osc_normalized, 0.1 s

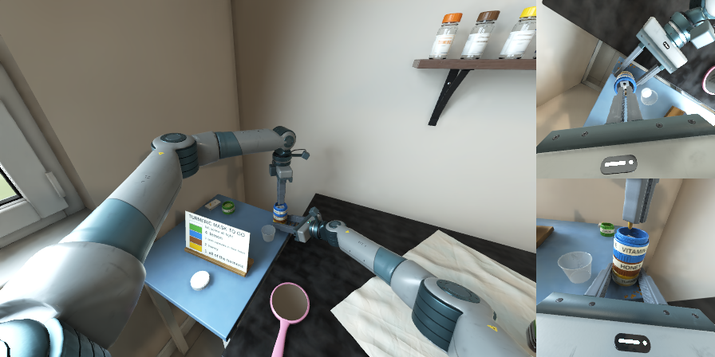R 735 313 18, 20 92 -34, 98 -21 0, 57. L 734 314 132, 0 -1 -100, -78 -63 0, 6. Base. Camera 136 46 617, 76 41 -51, 48 -88 0

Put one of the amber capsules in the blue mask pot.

[0.000, 0.000, 0.000, 0.000, 0.000, 0.000, 0.28, 0.002, 0.003, -0.022, 0.000, 0.000, 0.000, 0.88, 0.000, 0.000, 0.000]
